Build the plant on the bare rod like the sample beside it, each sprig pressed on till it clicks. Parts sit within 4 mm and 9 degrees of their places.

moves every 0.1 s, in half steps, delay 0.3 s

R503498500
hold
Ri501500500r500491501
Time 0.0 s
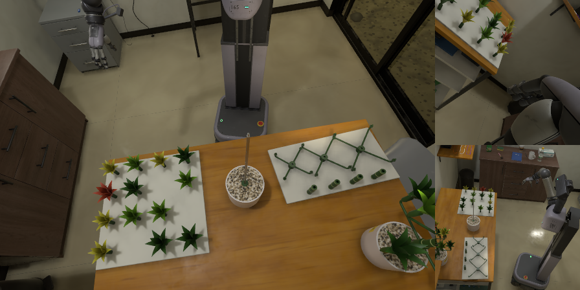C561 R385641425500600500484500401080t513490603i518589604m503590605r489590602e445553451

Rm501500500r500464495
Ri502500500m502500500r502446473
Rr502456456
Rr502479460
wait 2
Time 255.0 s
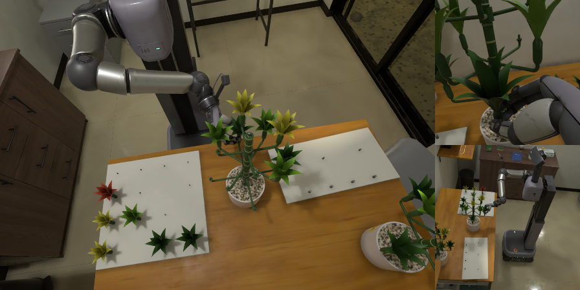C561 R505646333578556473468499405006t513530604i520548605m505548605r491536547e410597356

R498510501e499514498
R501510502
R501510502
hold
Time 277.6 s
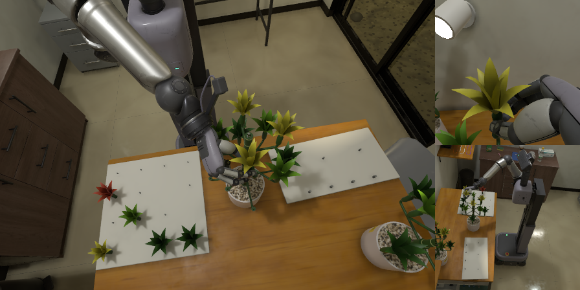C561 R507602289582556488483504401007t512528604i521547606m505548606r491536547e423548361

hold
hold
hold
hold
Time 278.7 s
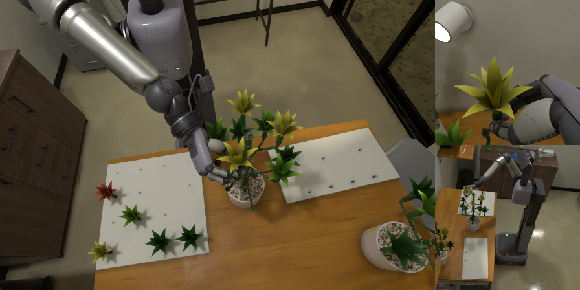C561 R504602289583555489484503401008t513527604i520548605m506548605r491536548e417548359

Rt503507498m499498499r500499500e482510484
Re471518472
Re464524464
R506500501502500503500e480518475
R519502498508500514500e523502500
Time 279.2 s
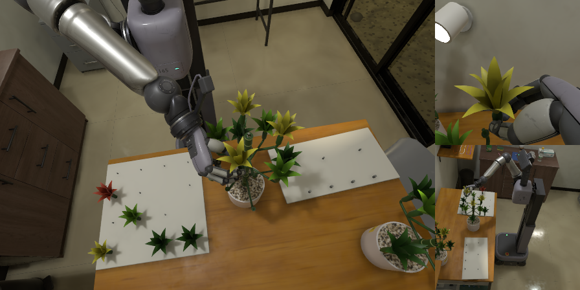C561 R504602289583555488484503401008t513527604i520548605m506548605r491536548e416549358

R533502497512500521500e549498507
R543502499514500524500t500508498e546508494
R537504502514500522500e528522478
R526508500512498516500e516524475
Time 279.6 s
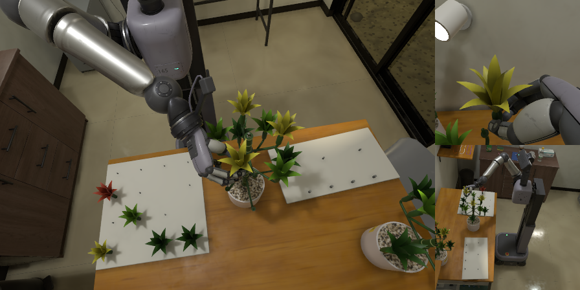C561 R505603289580559490484505401008t514528604i520548605m505548605r491535548e416551355

R513506500507498509500t501508497i499494498r500501500
Rr500501499
R502500503
R502500503
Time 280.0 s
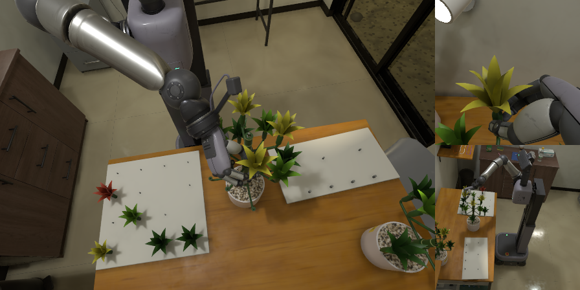C561 R511604289573568495483511402007t513528604i520548605m505548605r491535548e420555351

hold
R501500502501500502500
hold
hold
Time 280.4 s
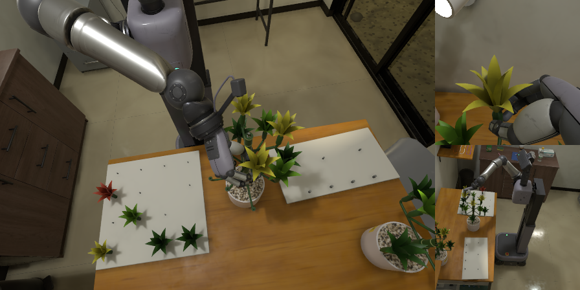C561 R512604289572569496483512402007t513528604i521548605m505548605r491536547e421555351

hold
R500502500
R498504501
R500508500
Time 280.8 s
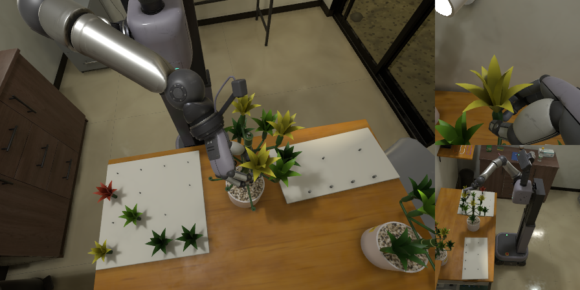C561 R512604289572570496483512402007t513528604i521548605m505548605r491536547e421555351

R501508502
R501510502
R501512502
R500512500
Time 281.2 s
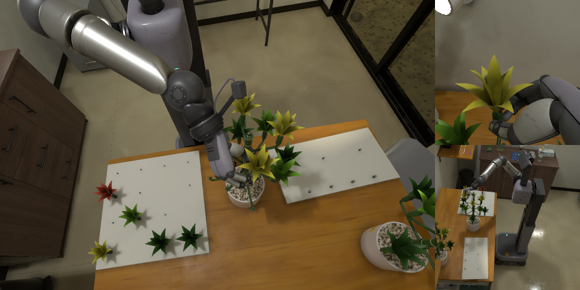C561 R511605289572570496483512402007t513528604i521548605m505548605r491536547e421555351

R500512500
hold
hold
hold
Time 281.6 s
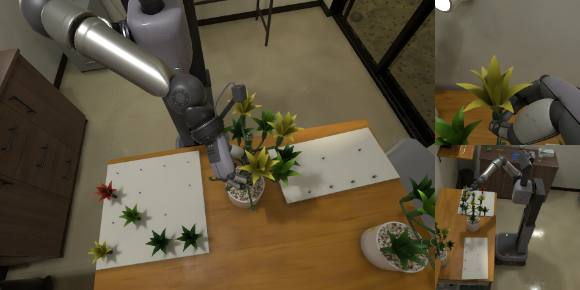C561 R512608288572570496483512402007t513528604i521548605m505548605r491536547e421556350

hold
R502508499t501512496i498492497m500496498
R505518496t502516495i498491497m500494498
R506524495
R506524495t502517494i498491497m500494498
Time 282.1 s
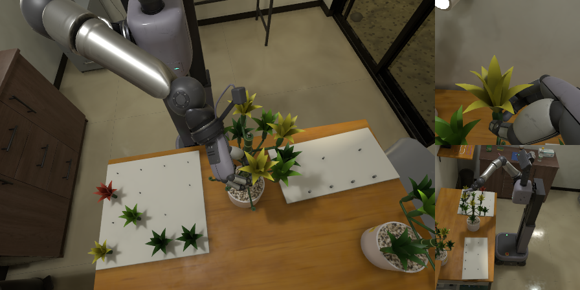C561 R511608288571570496483512402007t513528604i521548605m505548605r491536547e422556350

R506526495t502519493i497490496m500494497
R506524495i497489496
R506522495
hold
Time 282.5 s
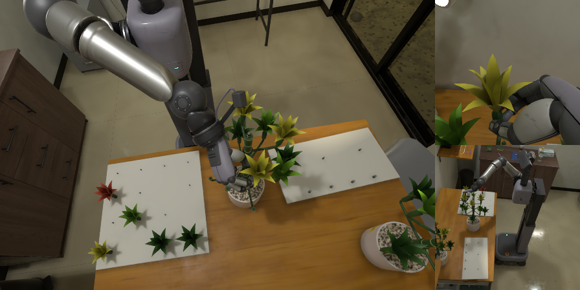C561 R512611288572569496483512402006t513528604i521547605m505547605r491536547e423557350

R508520497
hold
hold
R502502503
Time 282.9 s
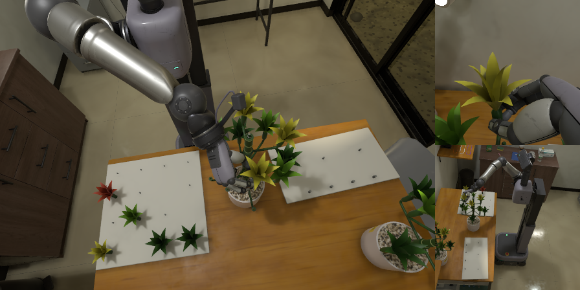C561 R512611288572569496483511402006t515529604i521548606m506547605r491536547e423557350

R499486508t500514495i498491496m499495498
R501484507t500505499i499497499m500498499
Rt501499500i500501500m500501500
Rt501498500i500502500m500502500
Rt501497500i500504500m500503500
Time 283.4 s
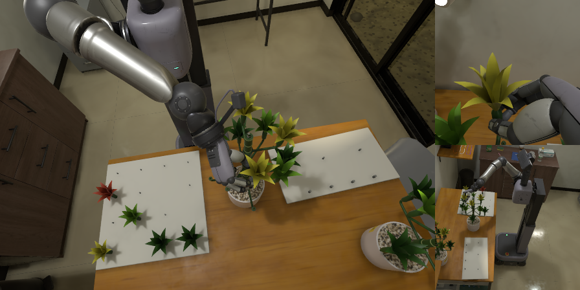C561 R512610288572570496483512402006t514529604i521548606m505548605r491536547e422556350

Rt501496500i500504500m500504500
Rt500495500i499507500m500506500r500499504
Rt499497500i499505500r500498505
R500500503t498500500r500498506
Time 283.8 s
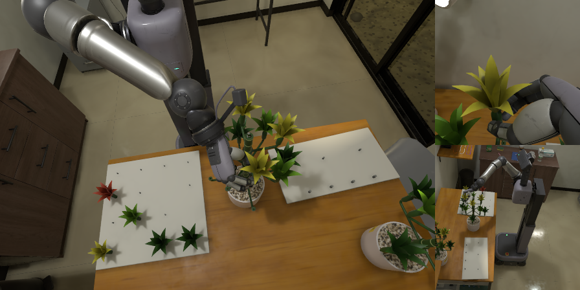C561 R512609289571570496483512402011t514526604i521550606m505549605r491536547e422556350

Rr500499505
R497498502t499497500i500504499m500505500
R485492504t500496500
R471490505i500503500r500500501
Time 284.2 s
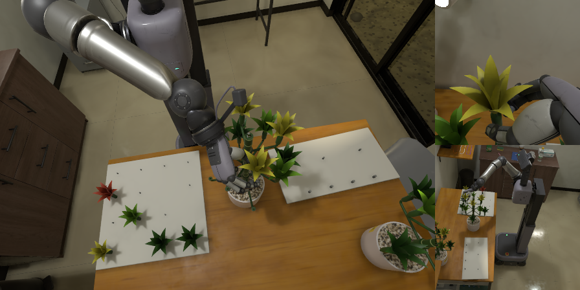C561 R512609289571570496483512402021t513522604i520556606m505555605r491534552e422556350

R456498502499506498500
R445516498499512498500e488476527
R431540490499520498500e504470538
R422558485498526497500e516474536
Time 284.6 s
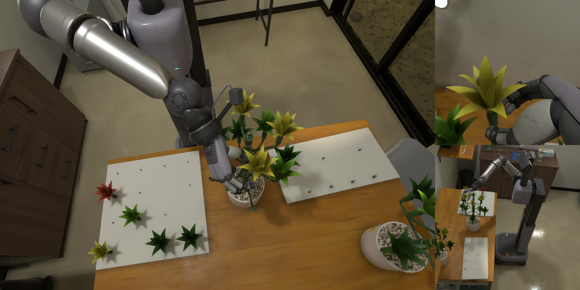C561 R509608289572570496483512402028t513519604i520560605m505560605r491534555e418554351

R412572482498530497500e504488515
R408582483498534497500e478510485
R406586485495536497500
R410590489493536495500
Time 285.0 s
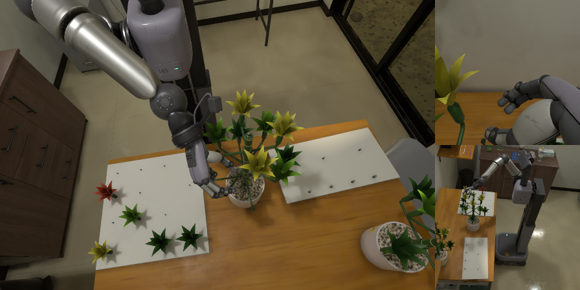C561 R496616286572568486472511405028t513519604i520560605m505560605r491534555e419550357

R416594500491536495500
R425600511489536493500
R432604520485536491500
R438608528483536491500
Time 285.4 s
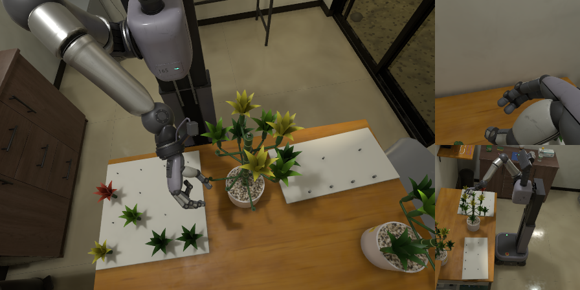C561 R480631283569566470452509413028t513519604i520560605m505560605r491534555e411556349

R442610530484536492500
R447612529485536494500
R453616521486536496500
R460618511488536497500
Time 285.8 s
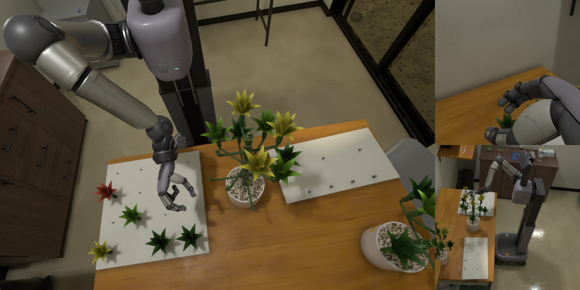C561 R467649286563559450435505424028t513519604i520560605m505560605r491534555e411569339

R470622498490534497500
R481620482492532499500
R496608465493528501500
R509590453496522501500
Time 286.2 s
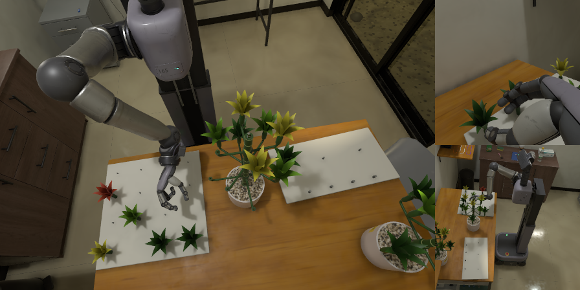C561 R458670288552553433420502440028t513519604i520560605m505560605r491534555e418588331

R516562452497514500500
R516538462
R511518476
hold
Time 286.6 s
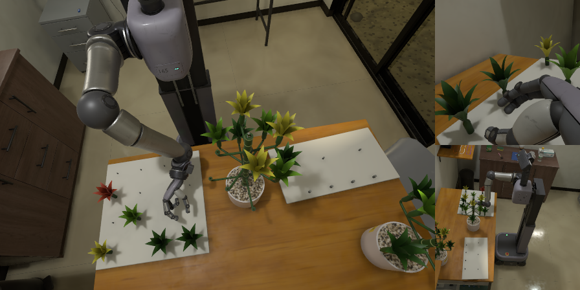C561 R457688281540550423411500453028t513519604i520560605m505560605r491534555e425606329

hold
hold
R510504487
R519510470
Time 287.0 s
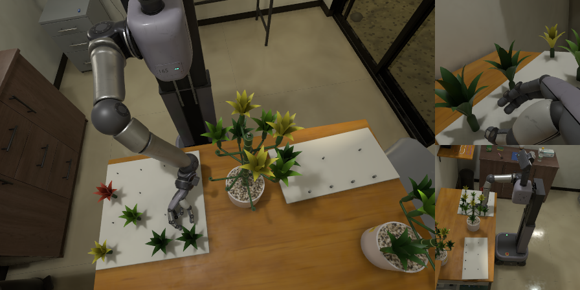C561 R459692277539550423411500455028t513519604i520560605m505560605r491534555e426609330

R527516456
R527518456
R520516464
R516512472
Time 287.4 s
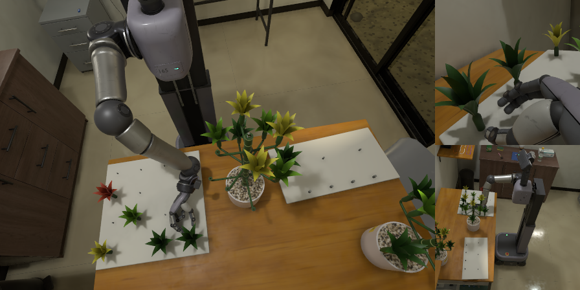C561 R462694273539550423411500455028t513519604i520560605m505560605r491534555e428612330

hold
hold
hold
R501498502t500504500i500495500m500496500
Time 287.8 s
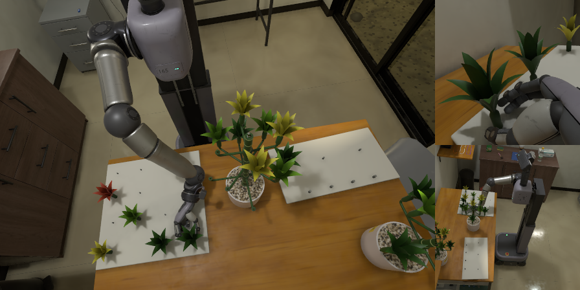C561 R464696267539550423411500455028t513519604i520560605m505560605r491534555e430616331

Rt500505500i500494500
Ri500494500m500495500
Rt500504500i500494500m500495500
Rt500503500i500494500m500495500
Rt500503500i500494500m500495500
